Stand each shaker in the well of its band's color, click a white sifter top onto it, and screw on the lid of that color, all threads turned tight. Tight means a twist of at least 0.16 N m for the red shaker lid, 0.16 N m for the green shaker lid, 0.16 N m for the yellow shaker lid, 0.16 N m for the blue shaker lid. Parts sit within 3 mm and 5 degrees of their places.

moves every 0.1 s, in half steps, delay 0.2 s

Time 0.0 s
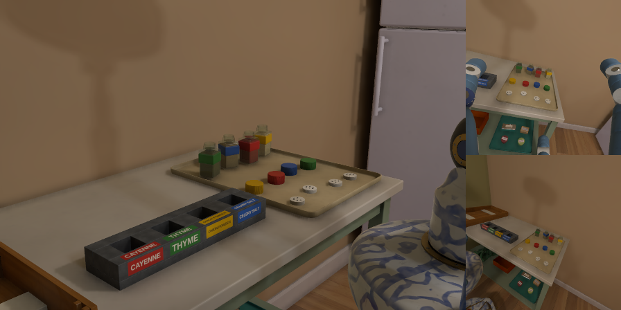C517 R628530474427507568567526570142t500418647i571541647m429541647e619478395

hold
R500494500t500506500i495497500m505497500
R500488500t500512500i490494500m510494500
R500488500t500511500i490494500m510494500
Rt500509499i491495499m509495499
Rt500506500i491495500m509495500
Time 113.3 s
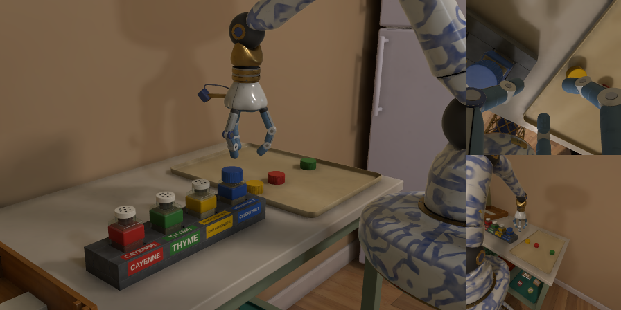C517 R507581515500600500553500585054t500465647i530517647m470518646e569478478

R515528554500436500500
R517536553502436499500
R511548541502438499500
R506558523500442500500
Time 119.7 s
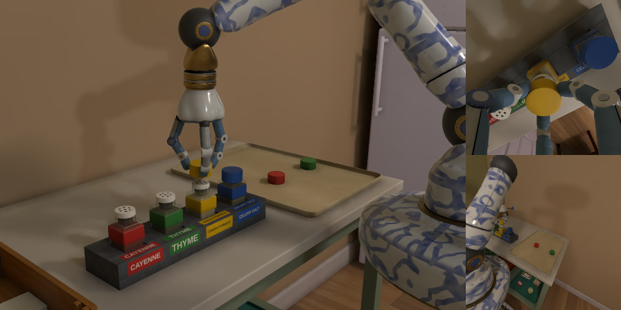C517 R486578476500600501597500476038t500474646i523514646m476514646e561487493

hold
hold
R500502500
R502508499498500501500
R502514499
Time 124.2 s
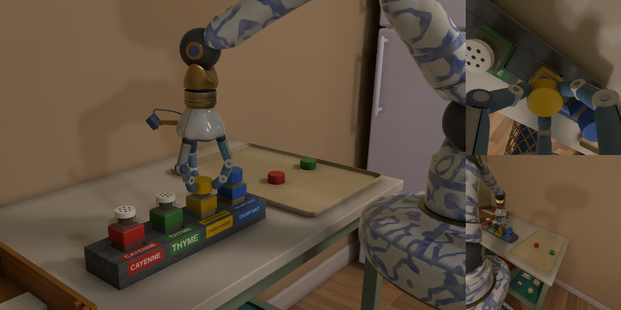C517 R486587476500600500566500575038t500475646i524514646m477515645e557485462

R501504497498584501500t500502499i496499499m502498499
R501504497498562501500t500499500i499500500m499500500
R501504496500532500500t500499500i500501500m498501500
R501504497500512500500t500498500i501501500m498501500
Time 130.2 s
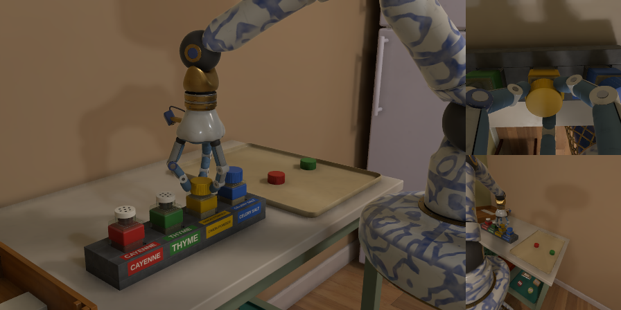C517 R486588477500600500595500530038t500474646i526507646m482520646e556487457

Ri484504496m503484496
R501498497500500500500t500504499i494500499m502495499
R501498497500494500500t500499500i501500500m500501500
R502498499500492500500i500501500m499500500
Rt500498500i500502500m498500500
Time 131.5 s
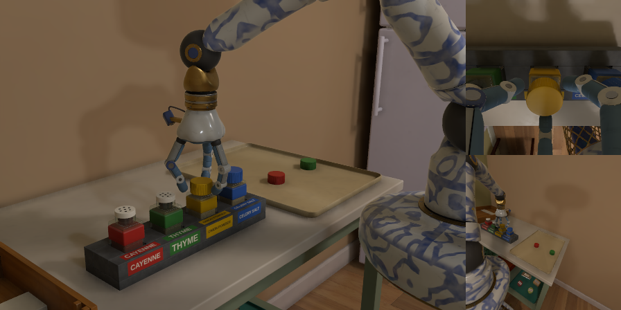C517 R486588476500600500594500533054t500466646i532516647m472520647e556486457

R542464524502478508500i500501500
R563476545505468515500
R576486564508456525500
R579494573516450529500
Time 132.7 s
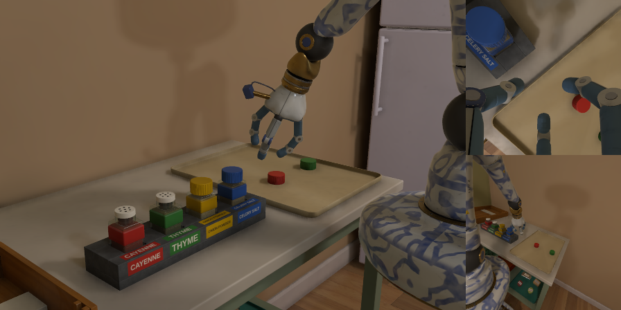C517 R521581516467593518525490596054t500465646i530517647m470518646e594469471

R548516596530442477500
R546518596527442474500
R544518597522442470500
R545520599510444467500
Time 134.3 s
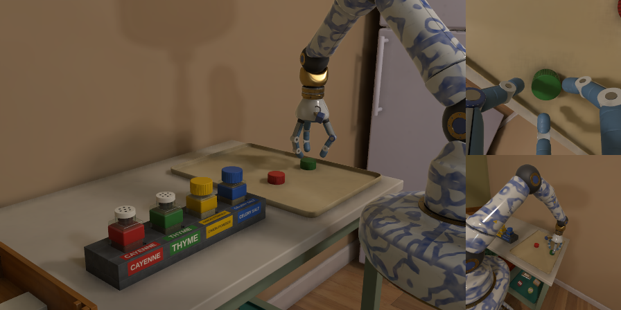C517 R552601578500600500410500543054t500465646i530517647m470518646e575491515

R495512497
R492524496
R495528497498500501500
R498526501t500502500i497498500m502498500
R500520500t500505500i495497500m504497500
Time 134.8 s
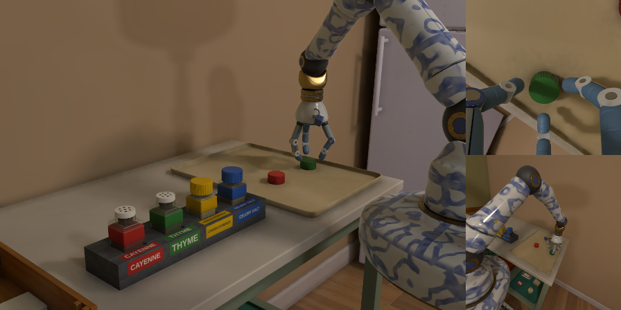C517 R552604578500600500410500543054t500465646i530517647m470518646e574492516

R500514500
Rt500505500i495497500m504498500
Rt500505500i495497500m504498500
R502500499t500505500i495497500m504498500
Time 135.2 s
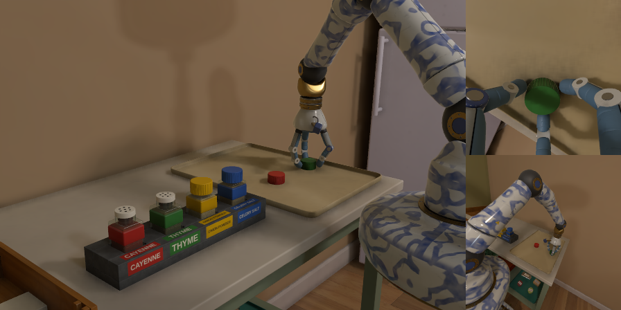C517 R551609578500600499410500543046t500469646i526515647m473516646e573495518

Rt500501500i498499499m500499500
R500494500t500503498i494497497m504497498
R500486500t500506497i490494495m509495496
R500476500t500509496i489493495m512494495
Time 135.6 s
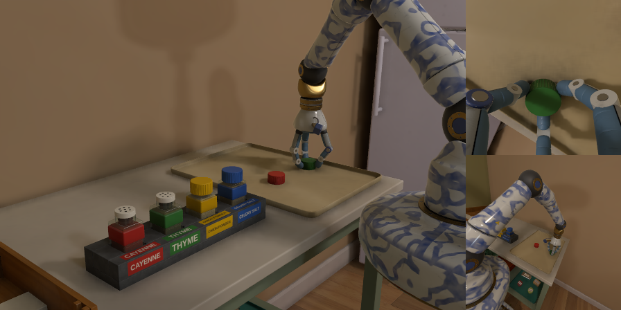C517 R551609578500600500410500543040t500472647i524514647m475515647e573495518

R500470500t500509497m511494496
R500478500
hold
hold
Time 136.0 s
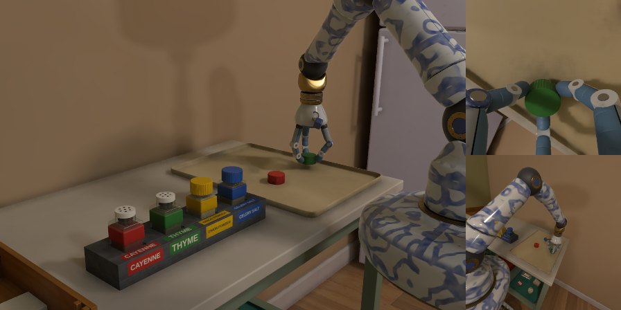C517 R551604578500600500410500543038t500473646i522513646m476514646e574493516

hold
R491484486503494501500
R481466468505486503500
R465456444512470505500
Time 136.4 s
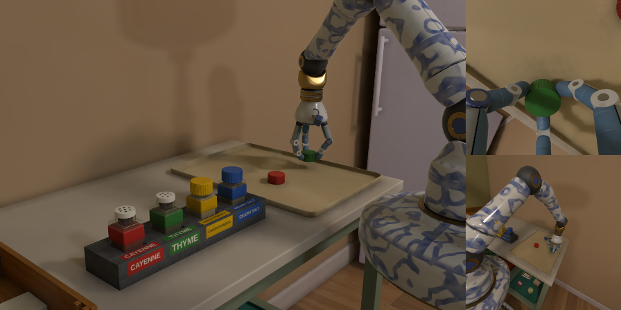C517 R551603578500600500410500543038t500473646i522513646m476514646e575492516

R453456427517452507500
R445460417525442511500
R447466414527436512500
R447468414529434512500
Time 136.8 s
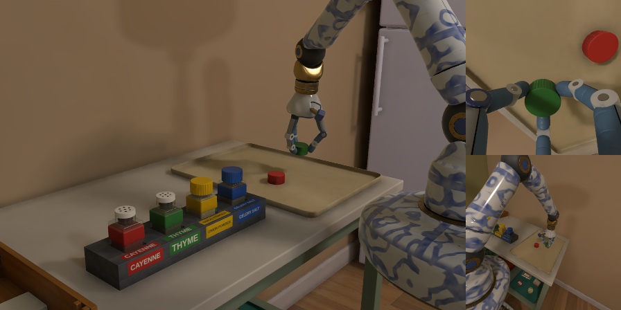C517 R544595567495600508402494521038t500473646i522513646m476514646e578483505

R448472418528434510500
R448474418525432505500
R448474418523430499500
R447476421519430494500
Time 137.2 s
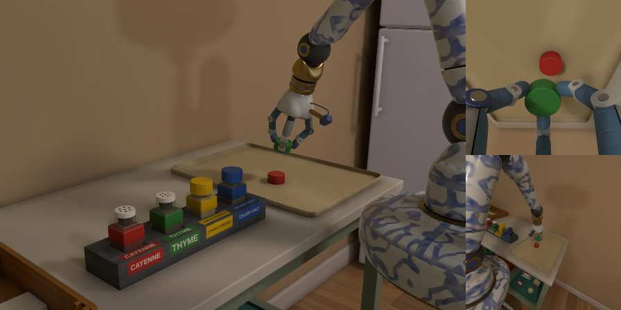C517 R530587547477594525408487464038t500473646i522513646m476514646e586474489

R447478423516430491500
R448480424515430489500
R450480424515430489500
R450480424515430489500
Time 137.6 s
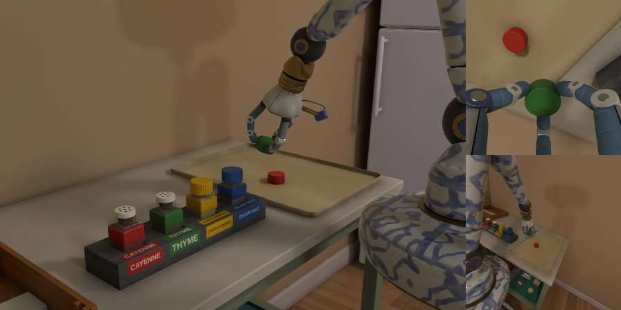C517 R519582530469592523440499420038t500473646i522513646m476514646e590471482

R449482422516428491500
R448484424518430492500
R448486424518430492500
R447486423516430493500
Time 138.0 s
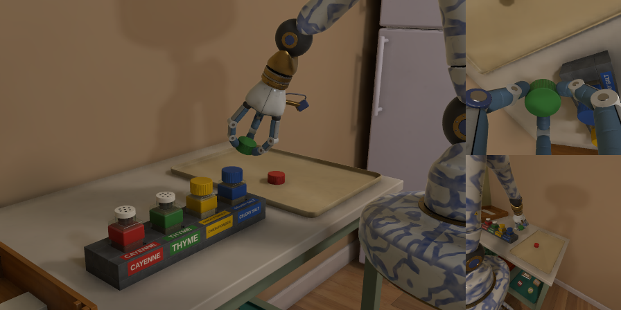C517 R507578513465592517490514402038t500473646i522513646m476514646e590470479

R447486421516430491500
R445488421514430485500
R442488420512430477500
R442490420510432472500e431528514
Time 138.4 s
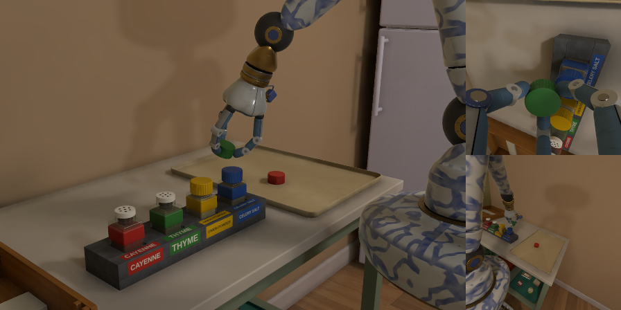C517 R496575496465593510542525413038t500473646i522513646m476514646e586471479

R442492418507434470500
R440496414505436469500
R439502415505438469500
R442510418505444475500
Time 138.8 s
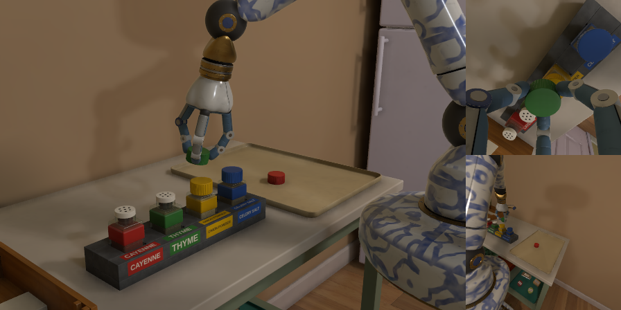C517 R485573480480598502580518443038t500473646i522513646m476514646e572477482

R448518424503452482500
R467526450501468491500
R484530478499482498500
R496518493
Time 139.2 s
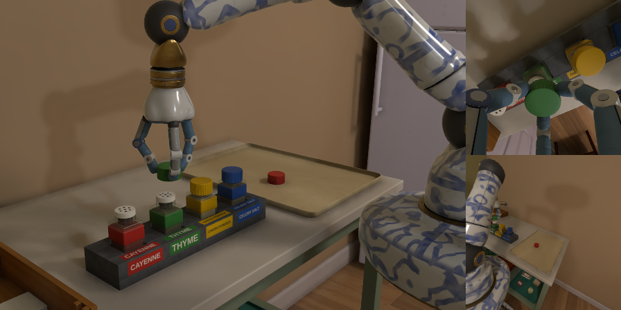C517 R472576461500600500599500486038t500473646i522513646m476514646e550492481

hold
hold
R501500502
hold
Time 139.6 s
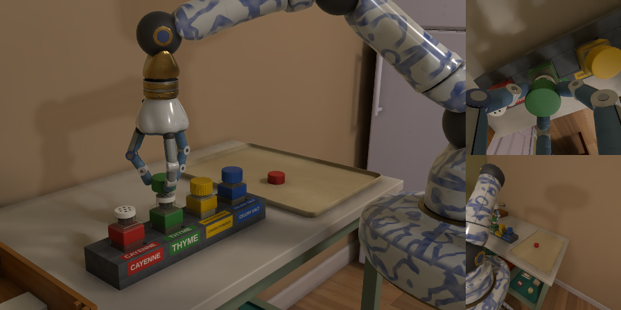C517 R471579459500600500600500491038t500473646i522513646m476514646e547496480

hold
R503502501
R504508501500498500500i490493496
R504512501
R502514499
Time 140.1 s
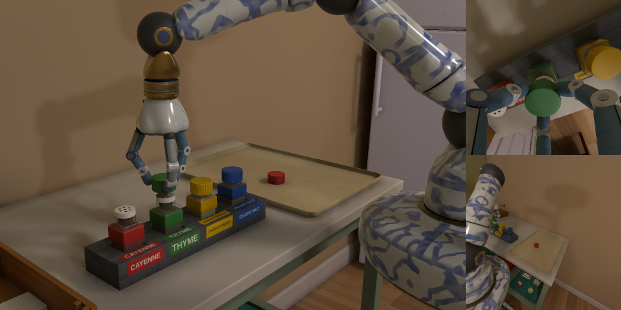C517 R471580459500600500600500491038t500473646i522513646m476514646e547495480

R500514500
R500514500
R500516500
R500516500
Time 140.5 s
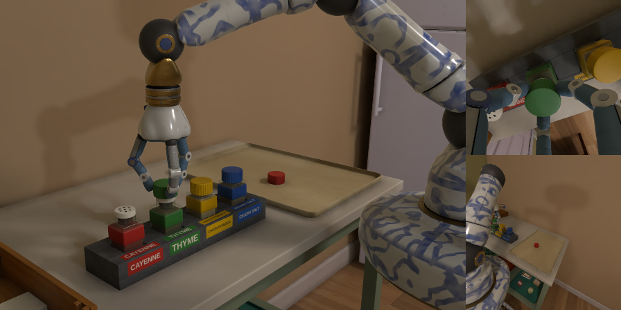C517 R471582459500600500600500492038t500473646i523512646m476514646e547496481

R500510500
hold
hold
R500502500500506500500
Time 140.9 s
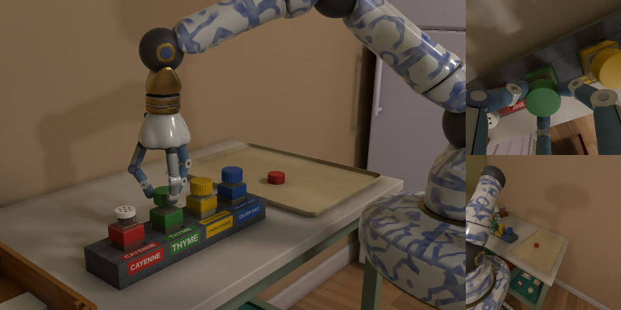C517 R471586459500600500600500492038t500473646i523512646m476514646e546497481

R500506500500514500500
R500506500500526500500m509493496
R500506500500538500500
R500506500500564500500
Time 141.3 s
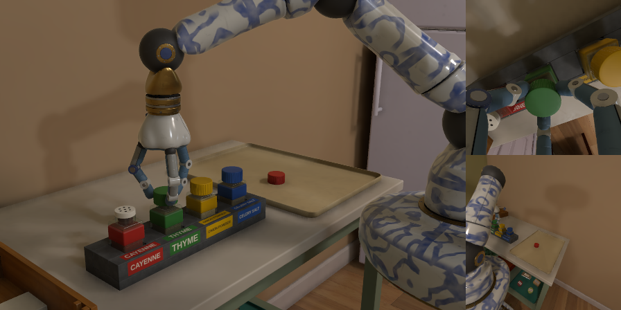C517 R471586459500600500599500487038t500473646i523512646m477514646e546497481

R502504499501592502500i489495496m507493497
R502504499499604503500
R501504497498606501500
R499504498498608501500
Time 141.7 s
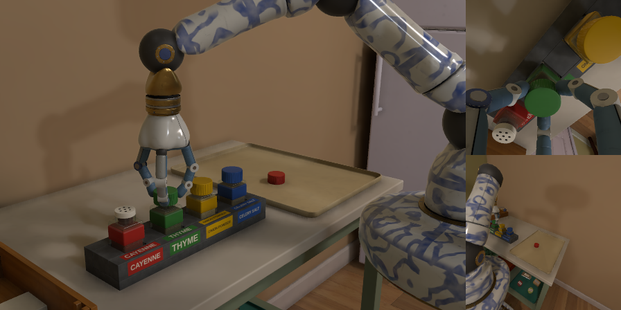C517 R471586459500600500582500443038t500473646i523512646m477514645e546496477

R499504498498608501500
R499504498498606501500
R499504498500606500500
R499504498501608502500e502498468
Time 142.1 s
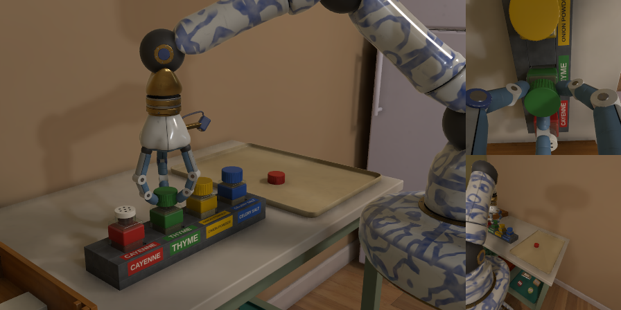C517 R472586459500600500516500401038t500472646i523512646m476513645e547494473

R499504498499608503500
R499504498499606503500
R499504498498606501500
R499504498498608501500
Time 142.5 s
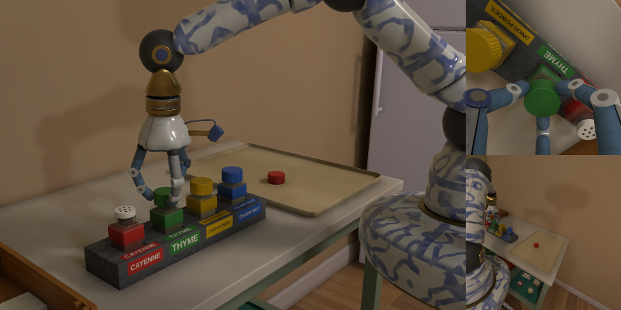C517 R471587459500600501449501414038t500472646i522512646m476513645e547494467

R499504498499606503500
R500504500499606503500
R500504500498606501500
R499504498498606501500e498506469
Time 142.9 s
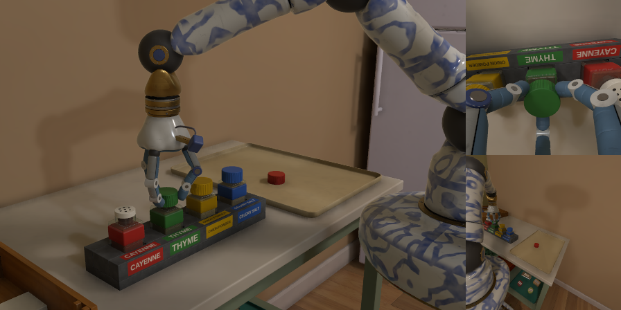C517 R471587459500600500403500477038t500472646i522512646m475513646e547494462

R499504498498608501500
R499504498499608503500
R500504500501606502500i491494497m510493497
R500504500500606500500
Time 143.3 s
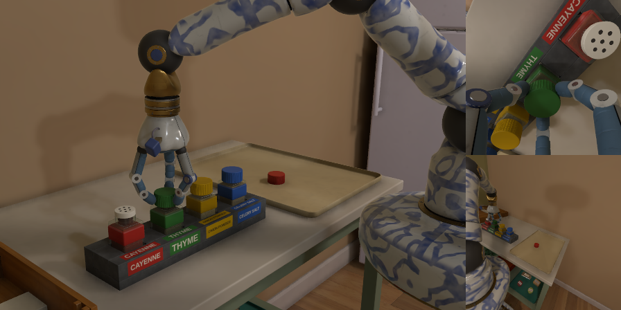C517 R471587459500600500421500562038t500473646i522513646m475514646e547495456

R499504498498608501500
R501504497499606503500
R501504497499606503500
R501506497498608501500
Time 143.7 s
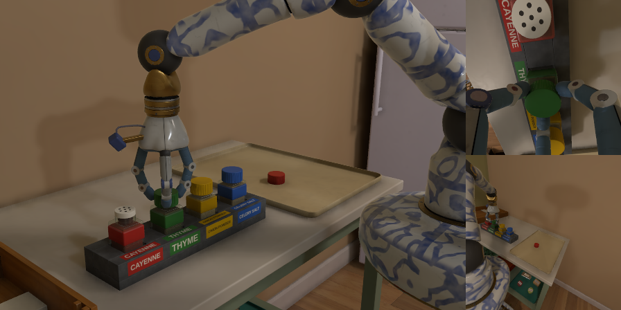C517 R471587459500600500490500599038t500473646i522513646m476514646e547496451

R501506497498606501500
R501504497500606500500e498514467
R501506497500604500500t500506498i492495497m507494497
R501506496498584501500t500502499i497498499m502498499
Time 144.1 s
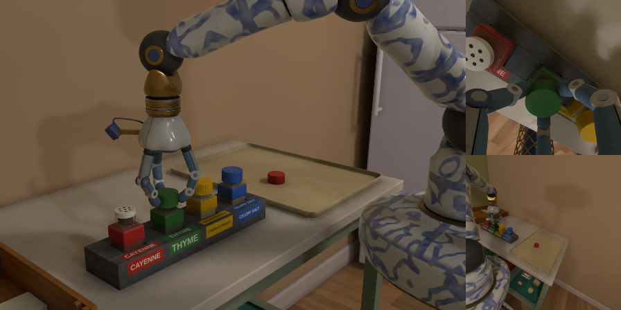C517 R471587460500600500564500577038t500473646i523513647m476514646e547497447

R501504496498560501500t500499500i500501500m499500500
R501504497500534500500t500499500i500501500m498500500
Rt500498500i500501500m497501500
Rt500497500i500501500m497501500
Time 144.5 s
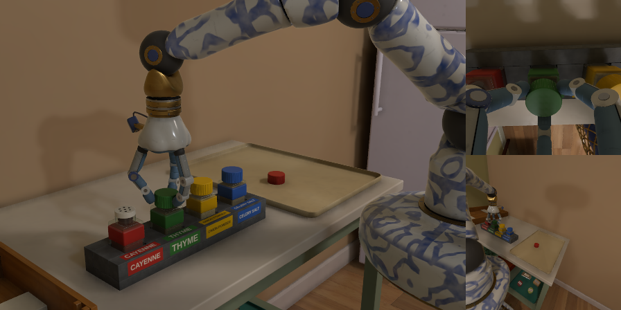C517 R471587460500600500596500529039t500473646i524513647m477515646e547499442

Rt500495500i504504499m495503500
Rt500495500i505505499m496502500
R500500500i505505500m497501501
R500500500500488500500t500498501i502501501
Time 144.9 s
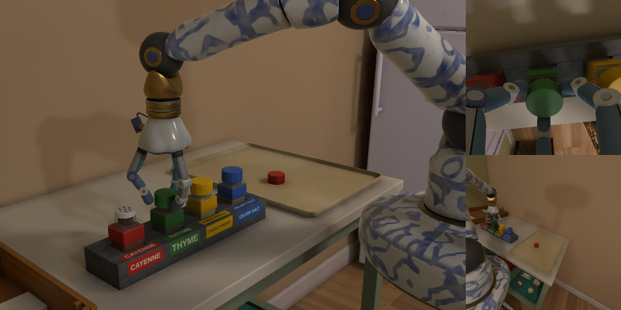C517 R471588459500600500598500520046t500469646i527515647m473516646e547500441

R498500501500466500500
R499498503500438500500i499499500
R501498502500412500500
R501498502502400499500
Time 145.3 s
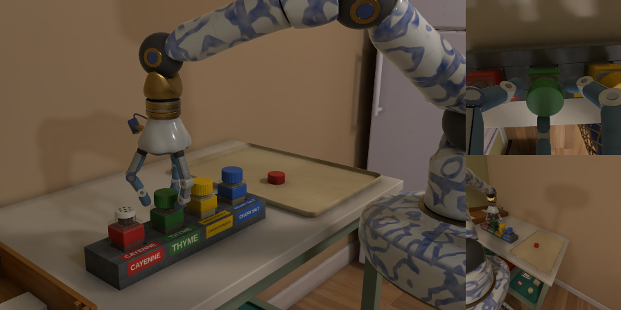C517 R471588459500600500596500527055t500465646i531518647m470518647e547499442

R501498502502398499500
R501498502501396497500
R501498502501396497500
R500498500500396500500
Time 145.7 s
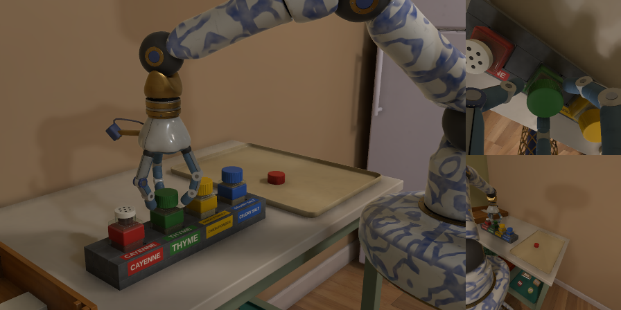C517 R471588459500600500551500586054t500465647i530518647m470518647e547497447

R500498500500396500500
R501500502501396497500
R499500503501396497500e497498518
R500500500500396500500
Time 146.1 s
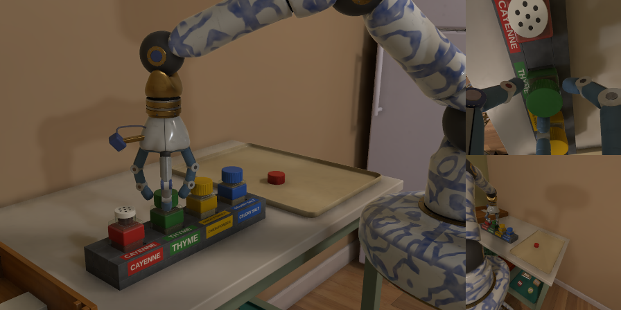C517 R471587459500600500474500597054t500465647i530518647m470517647e547495453

R500498500500394500500
R501498502501396497500
R501500502501396497500
R500502500501394497500
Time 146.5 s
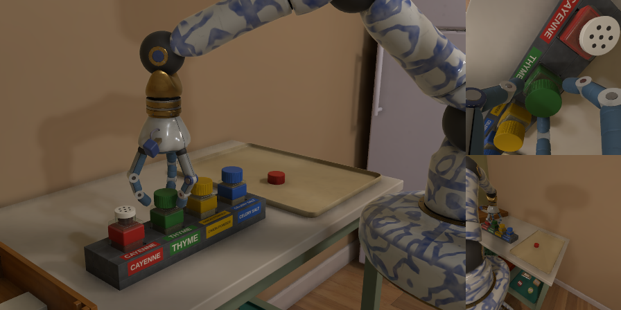C517 R471587459500600500418500558054t500465647i530518647m470517647e547494457

R501500502502396499500
R500500500500396500500
R500500500501394497500
R501500502501396497500
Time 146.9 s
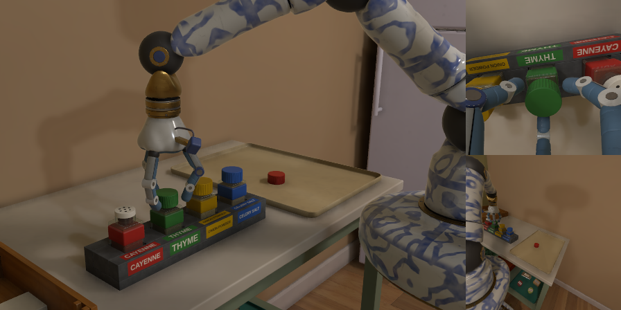C517 R471587459500600501404500473054t500465647i530518647m470517647e547494463

R500500500501396497500t500501500m501499500
R500500500502410499500t500506500i495497500m505497500
R500500500500430500500
R501500502499458498500t500506500m505497500
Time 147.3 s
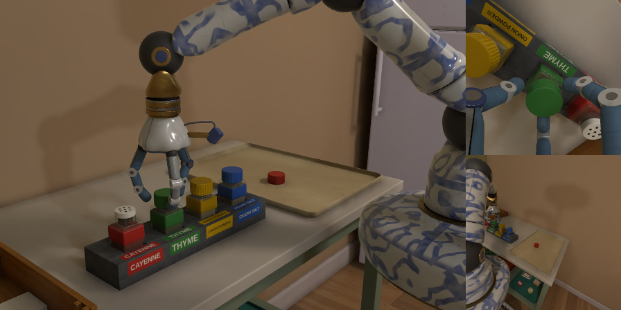C517 R471587459500600500452501412054t500465647i530518647m470517647e547494468

Rt500506500i495497500m505497500
R500500500500512500500t500506500i495497500m505497500
R500498500501536502500t500503500i500499500m500500499
R500500500499564503500t500504498i495497498m505497498
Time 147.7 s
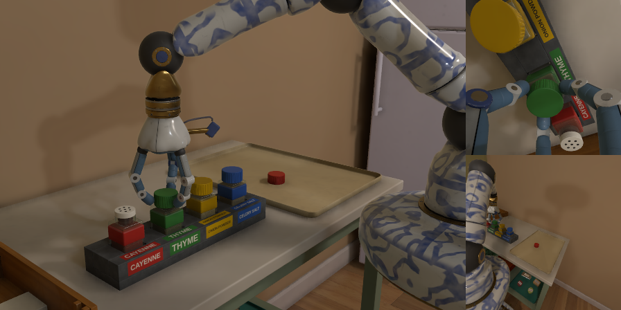C517 R471587460501600500485500401041t500473647i526515647m475514647e546494471

R501500497498592501500t500507497i490495496m509494496e503498472
R501500497498606501500t500509496i486494494m512492495
R499500498499610503500
R500500500499610503500i488495495
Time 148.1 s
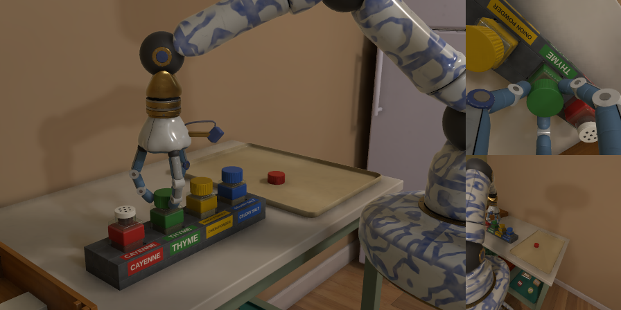C517 R471587460500600500451500413039t500474647i526514647m476514647e547494467

R500498500498610501500i488495496
R499498498498610501500
R499500498499610503500
R500500500499610503500
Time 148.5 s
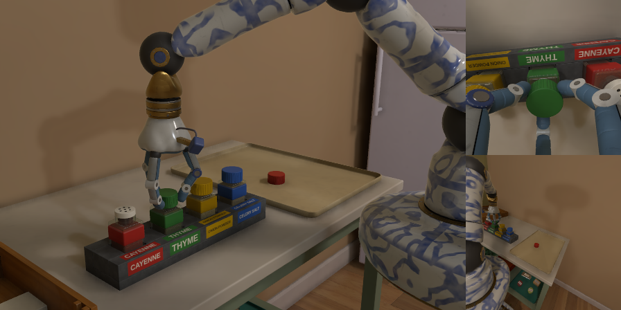C517 R471588460500600500401500487038t500474646i524514646m476513646e547494462

R500500500498610501500
R500498500498608501500
R500498500501610502500
R501500497501610502500
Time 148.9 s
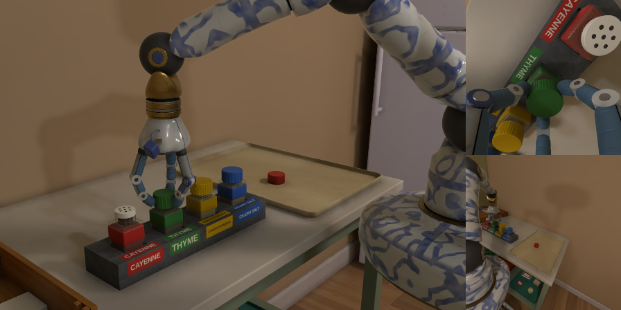C517 R471588459500600500424500565038t500474646i524514647m476513646e547495457

R499498498499610503500e502508468
R500498500499610503500
R500500500499610503500
R500500500498610501500
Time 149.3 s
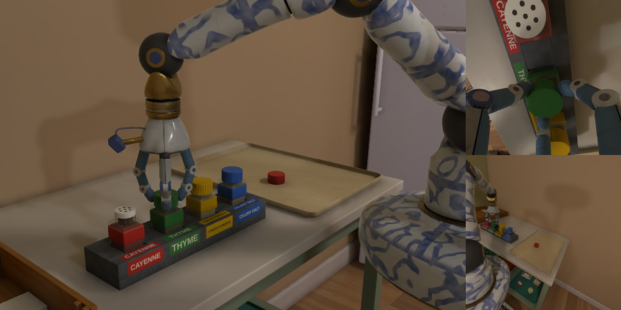C517 R471588459500600500496500600038t500474646i524514647m476514646e547496451

R502500499500610500500
R500500500500596500500i485498495m509491496
R500498500501572502500
R502498499500546500500i482504495m506486496
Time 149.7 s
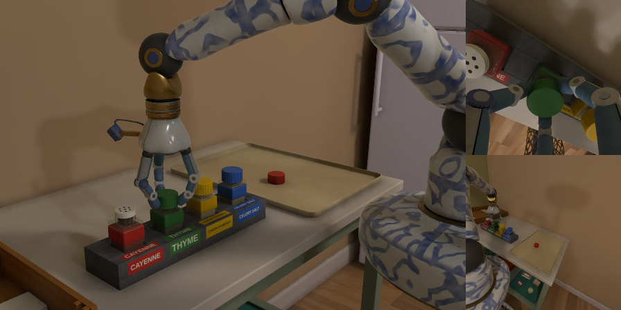C517 R471588459501600500571500570038t500475646i527511647m479515646e547498445

R504498499500520500500i482506495m504483496
R504498499500506500500
hold
Ri485506496m505484496
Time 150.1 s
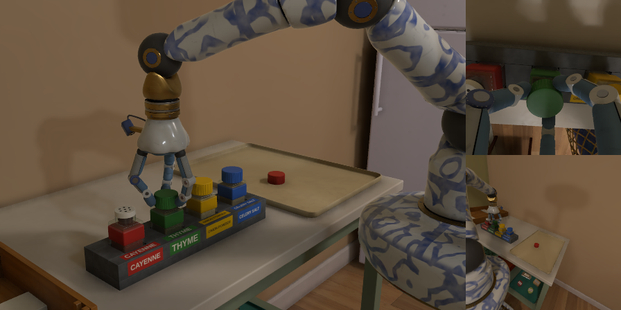C517 R471588460500600500591500540038t500475646i527506646m481519646e547499443

R504498499500498500500t500504499i494501499m503494499
R504498499500492500500t500499500i500501500m499500500
R502498499500490500500i501501500m499500500
R502500499t500499500i501502500m498500500
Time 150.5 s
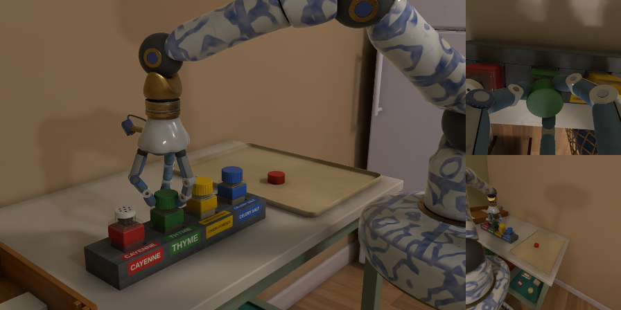C517 R471588460500600500591500541038t500475646i527505646m481520646e547499443

Rt500498500i501502500m498500500
Rt500497500i502503500m497501500
Rt500492500i505508500m492501500
Ri505508500m491499500
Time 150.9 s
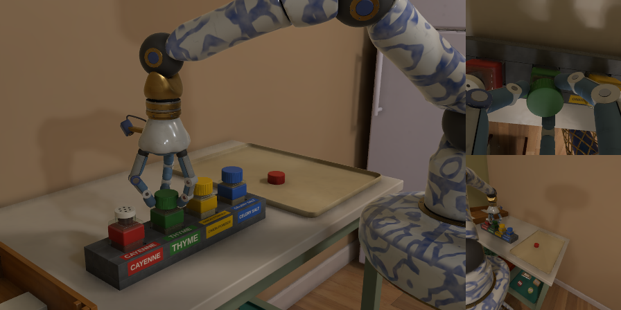C517 R471588459500600500589500545043t500472647i530507646m479520646e547499443

R500498500t500499500i497507500m496496500
R500484500500498500500t500499500i497505500m497498500
R503464501500494500500m498499500
R513454519501486504500m498499500
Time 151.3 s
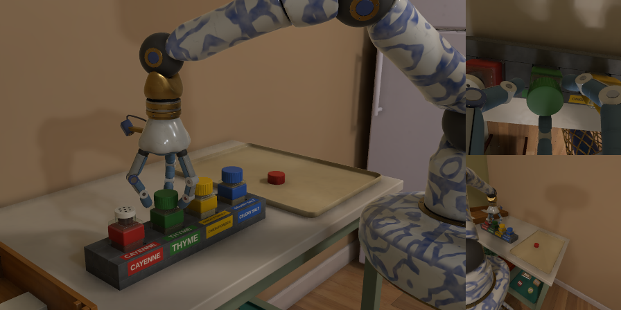C517 R471588459500600500589500545053t500466647i532516646m471519646e547499443

R526454540501476510500
R539460563503466522500
R549468579507458534500
R557478584514454537500
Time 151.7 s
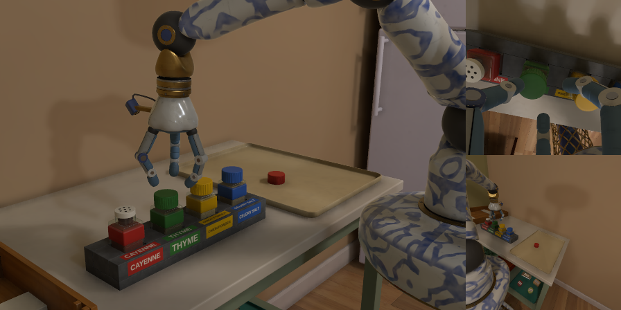C517 R474579463496600500584503554054t500465647i530517646m470518646e552492446

R558488586520452536500
R558496586527450525500
R556500589532448513500
R556506589534446501500
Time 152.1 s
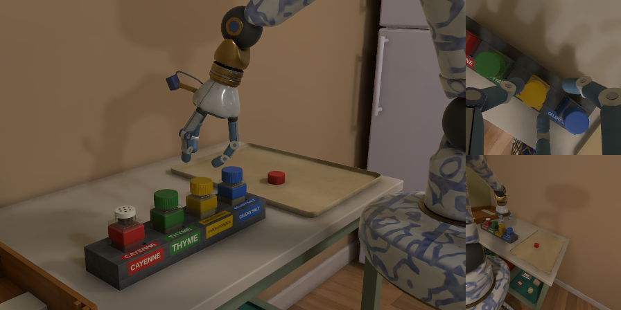C517 R486574484467594505554515583054t500465647i530517646m469517646e573476457

R555510591534446493500
R555514591534446489500
R554518590534446487500
R554522590532446483500
